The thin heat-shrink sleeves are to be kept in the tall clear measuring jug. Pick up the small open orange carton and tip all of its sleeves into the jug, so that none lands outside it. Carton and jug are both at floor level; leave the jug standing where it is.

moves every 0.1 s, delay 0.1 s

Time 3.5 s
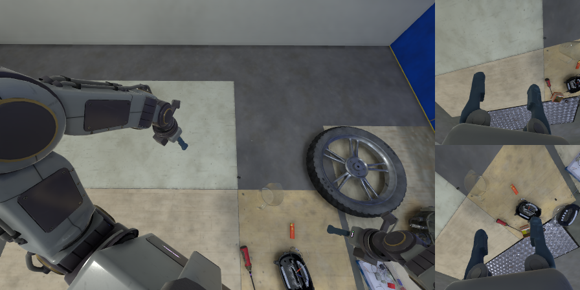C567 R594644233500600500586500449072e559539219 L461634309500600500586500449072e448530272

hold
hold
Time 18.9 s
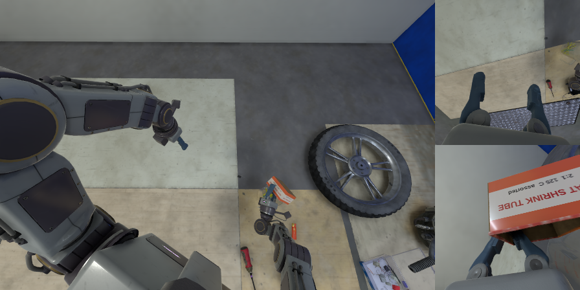C567 R564694280535494594569569479000e551637221 L461634309500600500586500449072e448530272

R512494509483494518500
R510494504484490517500
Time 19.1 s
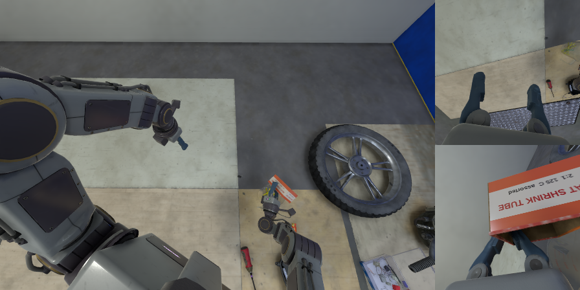C567 R566694282535507594562574472000e556631226 L461634309500600500586500449072e448530272

R508494496484487516500
R506495487484485515500e529464505
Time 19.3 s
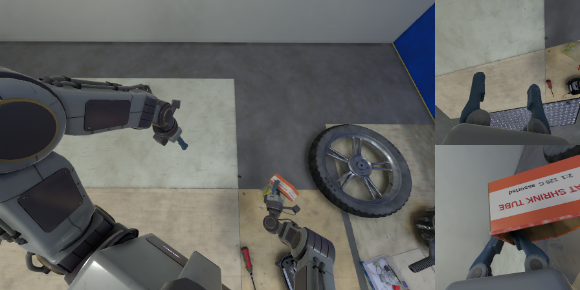C567 R568693283530518594556576468000e561625228 L461634309500600500586500449072e448530272

R505495478483484514500e527465503
R503494471483484513500
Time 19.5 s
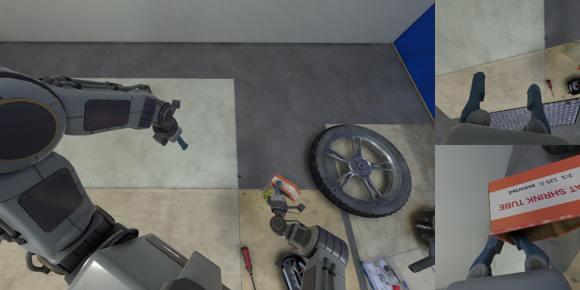C567 R569692282521528594552578465000e565619230 L461634309500600500586500449072e448530272

R502494463482484513500
R501495457482484512500e520472497
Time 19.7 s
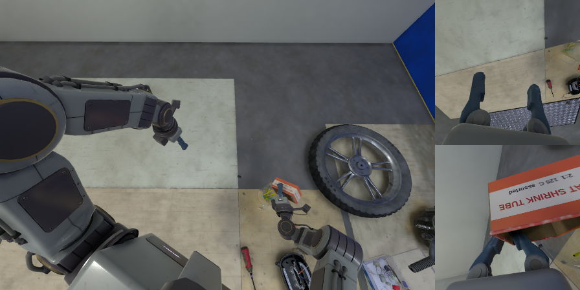C567 R569691278510537592549578463000e569614230 L461634309500600500586500449072e448530272

R499497450481484511500e524473490
R498498444481484510500e527476483
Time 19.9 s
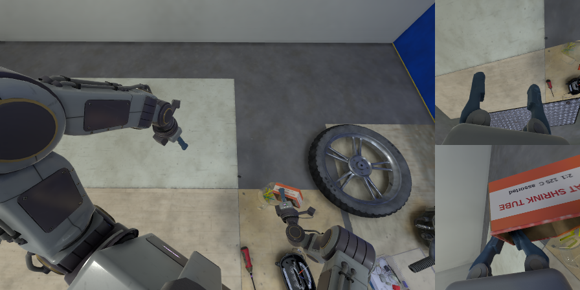C567 R570690272500546589547578459000e572609230 L461634309500600500586500449072e448530272

R496499438480483509500e529475478
R494500433480483509500e530475473
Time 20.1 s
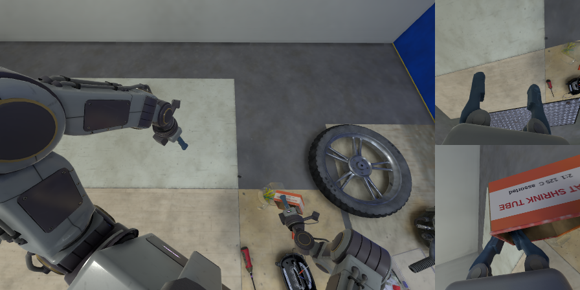C567 R569690266493553585547577456000e576605228 L461634309500600500586500449072e448530272

R492502429480483508500e526478474
R490504426479484508500
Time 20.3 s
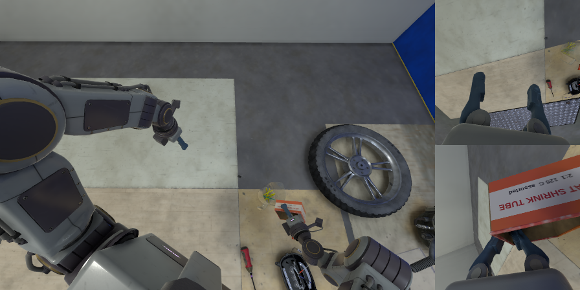C567 R569690256484561578548574452000e580602224 L461634309500600500586500449072e448530272

R488506423479484507500
R488508422479484506500
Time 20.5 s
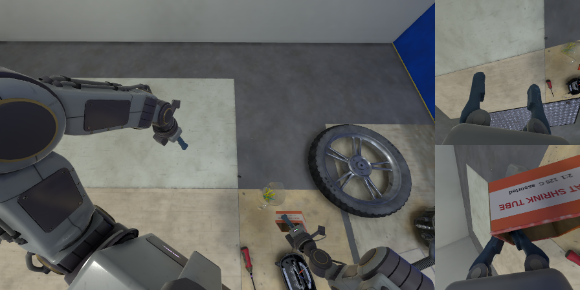C567 R568690245475568569549571449000e584599221 L461634309500600500586500449072e448530272

R487510421479484504500
R487512421479485503500
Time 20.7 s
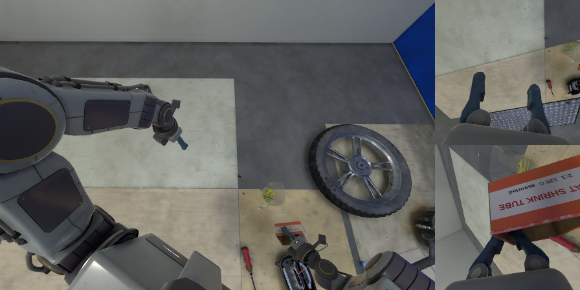C567 R565691231465575556551566445000e585598219 L461634309500600500586500449072e448530272

R487514421480485502500
R487516421480485502500
